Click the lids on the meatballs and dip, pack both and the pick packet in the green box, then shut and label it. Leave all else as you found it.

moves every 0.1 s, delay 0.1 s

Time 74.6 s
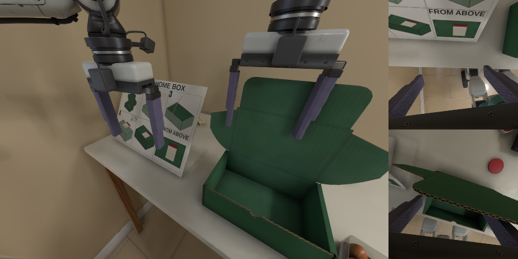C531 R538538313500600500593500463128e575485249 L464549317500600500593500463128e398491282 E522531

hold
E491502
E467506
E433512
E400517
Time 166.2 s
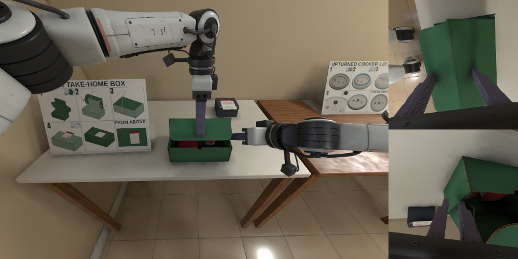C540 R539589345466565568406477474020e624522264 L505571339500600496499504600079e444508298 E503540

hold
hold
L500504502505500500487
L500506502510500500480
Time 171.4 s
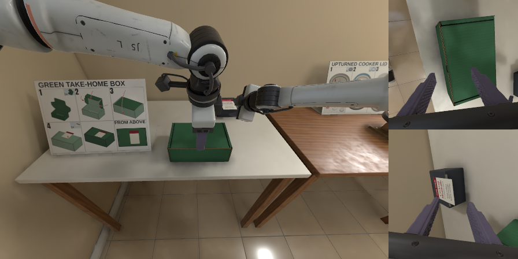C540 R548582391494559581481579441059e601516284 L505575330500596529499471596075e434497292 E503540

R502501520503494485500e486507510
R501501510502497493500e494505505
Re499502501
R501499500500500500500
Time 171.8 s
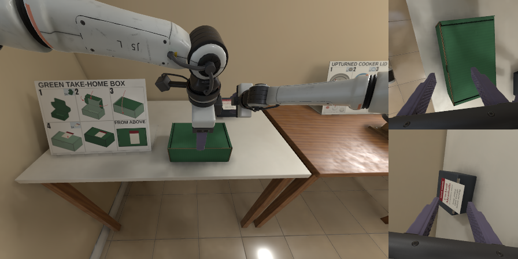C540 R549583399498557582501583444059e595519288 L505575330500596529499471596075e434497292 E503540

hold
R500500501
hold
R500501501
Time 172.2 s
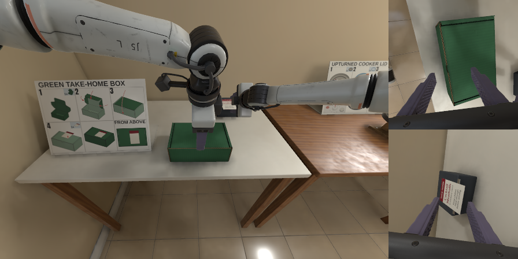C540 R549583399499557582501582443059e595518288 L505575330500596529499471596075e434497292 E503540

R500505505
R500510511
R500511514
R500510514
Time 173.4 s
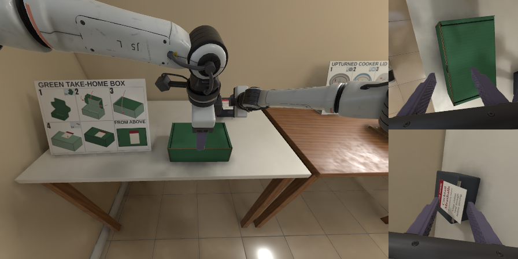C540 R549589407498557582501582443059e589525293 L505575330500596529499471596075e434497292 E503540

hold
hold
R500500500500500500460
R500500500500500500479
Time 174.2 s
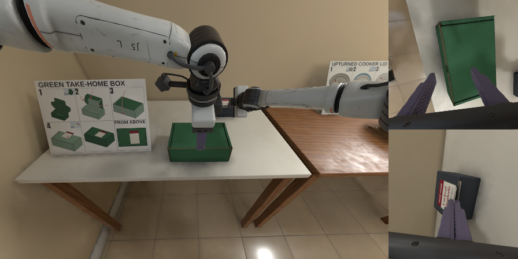C540 R549589407498557582501582444000e589525293 L505575330500596529499471596075e433497292 E503540

hold
R500492500 L489494501
R500482500 L476488501
R500476499 L464482501
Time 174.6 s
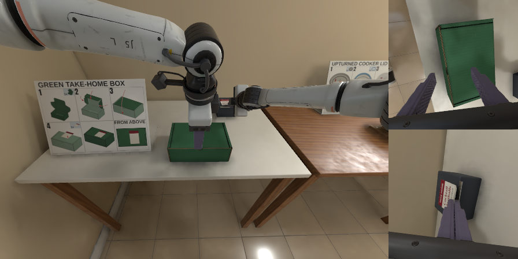C540 R549587407498557582501582443000e588524292 L502574330500596529499471596075e432497291 E503540

R500475499 L457479502
R501470501 L453477503e459494482
R500465500 L452476502
R498464497 L454477501
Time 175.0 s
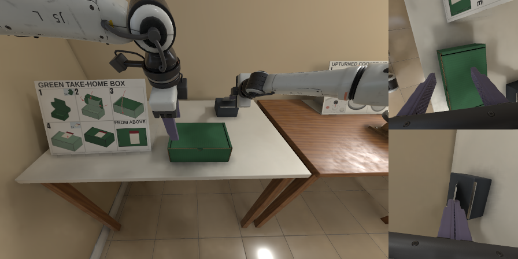C540 R549575407498557582501582443000e589518291 L483565331501596529499471596075e415495285 E503540

R495469493 L458480502
R486481481e502481491 L468484502
R477493468 L478489501
R472500459 L489494500
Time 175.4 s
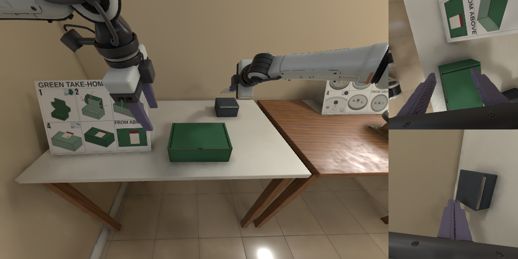C540 R545564401498557582501582443000e590511288 L467556331501596529499471596075e401496278 E503540

R469502456
R468503454 L500500501
R468503454e492487496
R467503454e487486498
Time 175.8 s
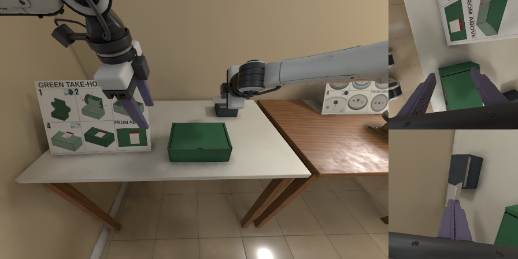C540 R531564382498556583501583444000e591505284 L465555332500596529499471596075e399496276 E503540

R467504454
R468504455500501500500
R468504455
R468503457e474488501
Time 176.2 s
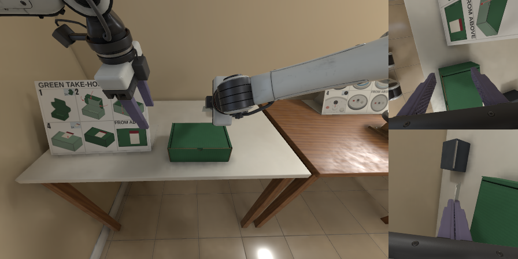C540 R518566362499556583501583444000e586500284 L465555332500596529499471596075e399496277 E503540

R471502460
R478502468
R485502478
R492502490
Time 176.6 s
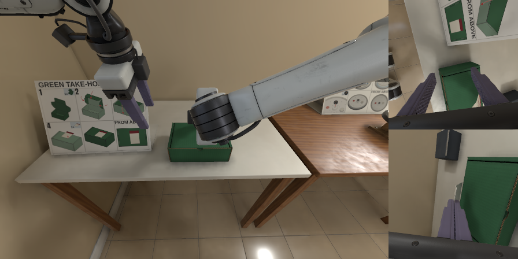C540 R507566346499556583501583444000e576496284 L465555332500596529499471596075e399496277 E503540

R497501497
R500500500499500500500
hold
hold
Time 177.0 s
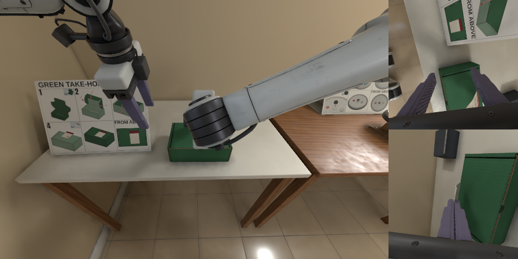C540 R506567344499557582501582443000e573495285 L465555332500596529499471596075e399496277 E503540

R500508504
R501516506
R501519505
R500516501
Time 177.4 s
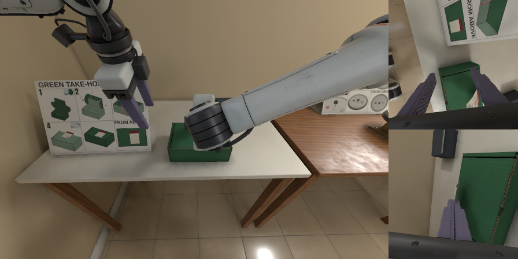C540 R506571346499557582501582443000e573497286 L465555332500596529499471596075e399496277 E503540

R500514496
R501514492
R500514492
R500514493
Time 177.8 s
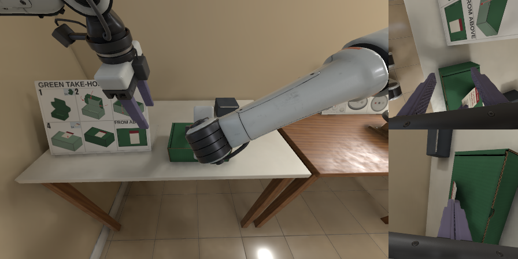C540 R506577344499557582501582443000e572501288 L465555332500596529499471596075e399496277 E503540

R500514494e492504503
R500513495
R500512495
R500513496500500500510
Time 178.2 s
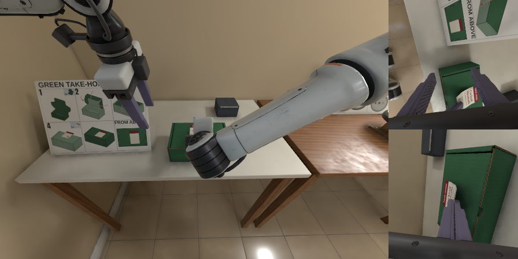C540 R506583342499556583501583444000e569503290 L465555332500596529499471596075e399496277 E503540

R500508498
R500502499
hold
hold
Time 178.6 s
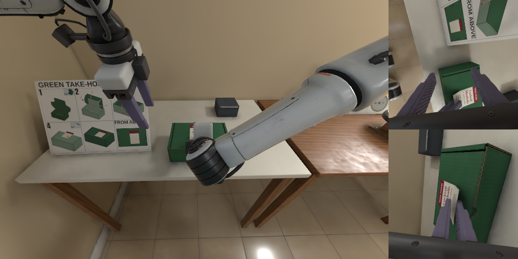C540 R506586341499556583501583444010e568505291 L465555332500596529499471596075e399496277 E503540

hold
hold
hold
R500499491
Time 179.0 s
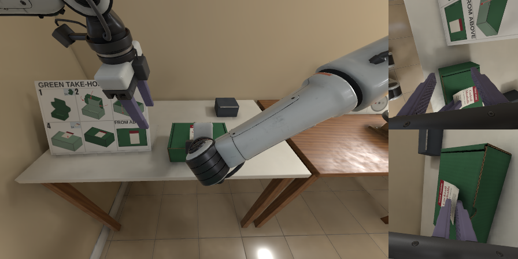C540 R506586341499556583501583444010e568505291 L465555332500596529499471596075e399496277 E503540

R500496482
R500492481
R500488486
R500484495498501500500
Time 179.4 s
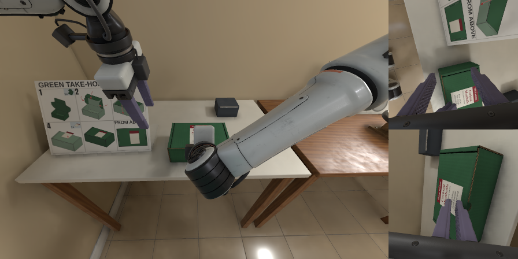C540 R506584334499556583501583444010e568504290 L465555332500596529499471596075e399496277 E503540

R500482505497501500500
R500490517494500500500
R499502524491500500500
R499508522491500500500e506504501
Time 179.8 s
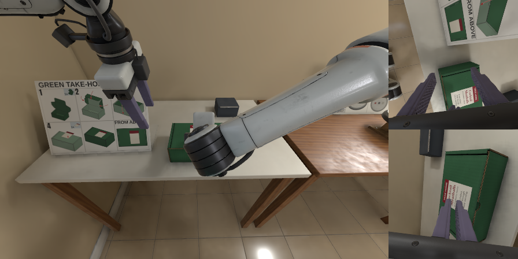C540 R506578338499562578500578438010e572500288 L465555332500596529499471596075e399496277 E503540

R500511515494499500500
R500514508497499500500
R500517503499500500500
R500517501
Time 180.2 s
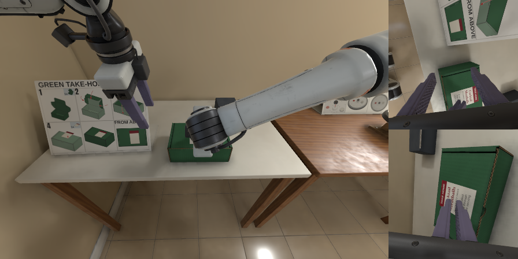C540 R506584344499568573501573432010e573503289 L465555332500596529499471596075e399496277 E503540

R500514500
R500501501
R500492503
R500490512
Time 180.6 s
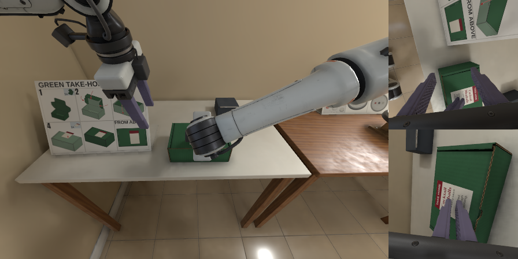C540 R506587344499568573501573432010e572506291 L465555332500596529499471596075e399496277 E503540

R500494520
R500500521
R500505516
R500509509e496504503
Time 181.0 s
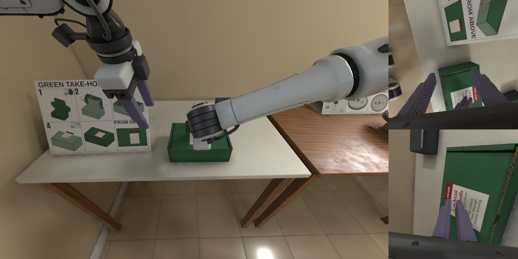C540 R506585352499568573501573432010e573506291 L465555332500596529499471596075e399496277 E503540

R499510503
R499500501
R500492503
R500490513
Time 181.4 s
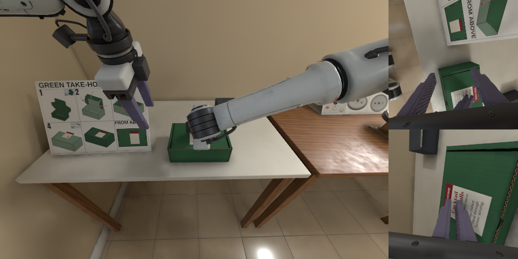C540 R505587354499568573501573432010e572507292 L465556332500596529499471596075e399496277 E503540

R500493522
R500500522
R500505517
R499510509
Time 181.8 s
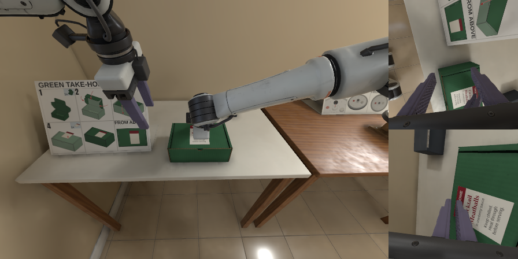C540 R506585362499568573501573432010e572508292 L465556332500596529499471596075e399496277 E503540

R500511503
R500508500
hold
hold
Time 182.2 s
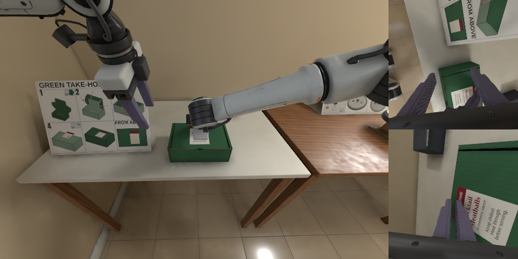C540 R505587364499567574501574433009e571511293 L465555332500596529499471596075e399497277 E503540

R501493499
R502480498499500500510
R507469493e510480489
R512467485500500500524e515476485
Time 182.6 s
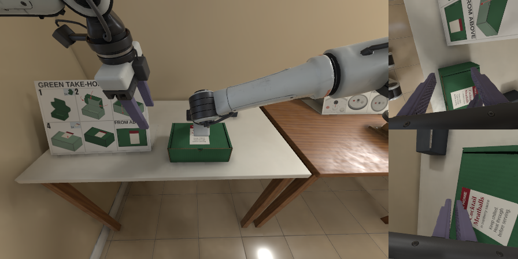C540 R506581363499568573501573432010e572508292 L465556332500596529499471596075e399496276 E503540

R517469479
R520472475499500500538
R522473473
R522473473500500500514
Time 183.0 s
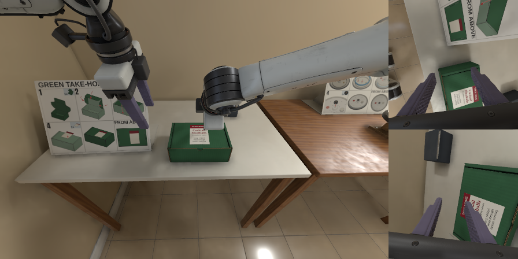C540 R514568353499568573501573432048e581499285 L465555332500596529499471596075e399496277 E503540

R523473473
R522474474500501499508
R518478478
R513484484
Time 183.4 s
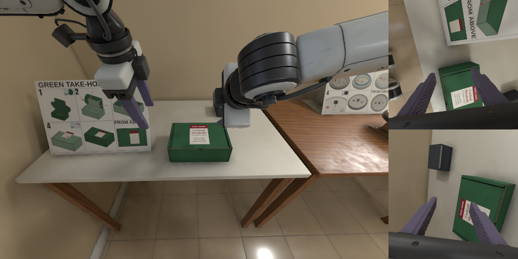C540 R523557342499568574501574432071e593493275 L465555332500596529499471596075e399496277 E503540

R507492492499500500500
hold
R500500500
hold
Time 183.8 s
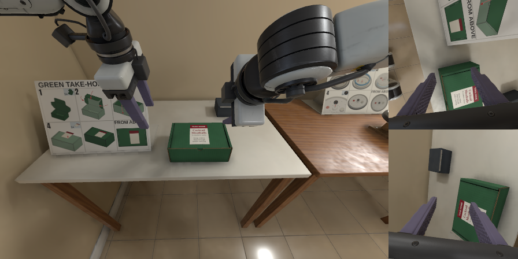C540 R526553339499568573501573432071e597491271 L465555332500596529499471596075e399496277 E503540

hold
hold
hold
hold
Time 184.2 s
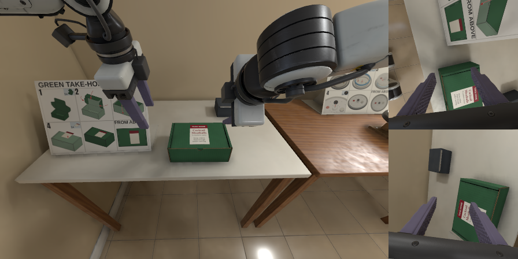C540 R526553338499568573501573432071e597491271 L465555332500596529499471596075e399496277 E503540

hold
hold
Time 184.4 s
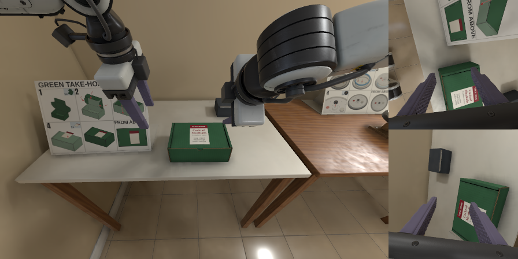C540 R526553338499568573501573432071e597491271 L465555332500596529499471596075e399496277 E503540

hold
hold
hold
hold
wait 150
done
